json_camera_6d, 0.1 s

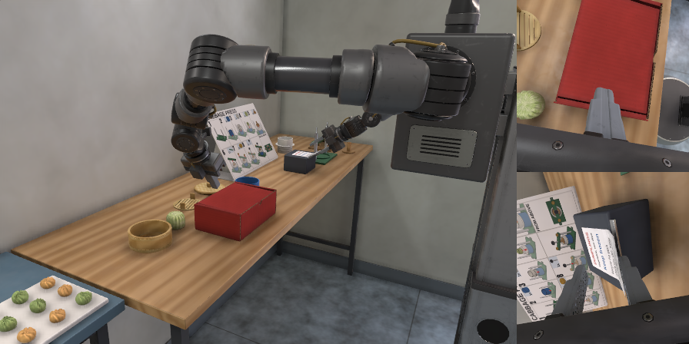R 254 -104 1761, -73 41 54, 49 87 0, 39. L -126 34 1153, 26 63 73, 88 15 -44, 0. Base. Camera 549, 2 -95 -31
{"right": {"position": [0.254, -0.104, 1.761], "rotation": [0.472, -0.269, 0.839, 0.493, 0.870, 0.001], "gripper": 0.039}, "left": {"position": [-0.126, 0.034, 1.153], "rotation": [0.394, -0.761, 0.516, 0.882, 0.155, -0.445], "gripper": 0.000}, "base": [0.000, 0.000, 0.000]}

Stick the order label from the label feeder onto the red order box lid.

{"right": {"position": [0.260, -0.095, 1.761], "rotation": [0.472, -0.269, 0.840, 0.493, 0.870, 0.001], "gripper": 0.019}, "left": {"position": [-0.126, 0.034, 1.153], "rotation": [0.394, -0.761, 0.515, 0.882, 0.155, -0.446], "gripper": 0.000}, "base": [0.000, 0.000, 0.000]}
